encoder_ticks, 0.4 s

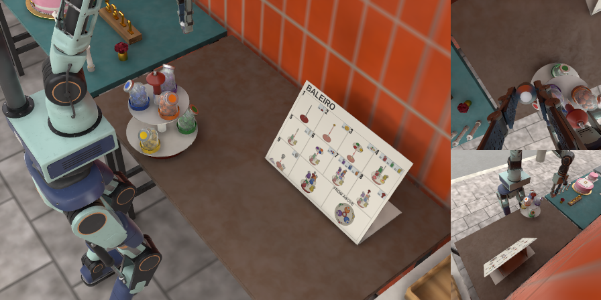R joints 19 19 38 102 -12 64 35, 476 102 369, 0 1 -100, -19 -98 -1, 32. Torso joints 407. Base. Camera -304 -1175 1463, 39 53 -75, 81 -59 0
2262,2262,2483,3204,1907,2775,2441,32,407,0,0,2048

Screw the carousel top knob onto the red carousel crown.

2263,2262,2483,3205,1908,2773,2440,22,407,-95,-40,2047
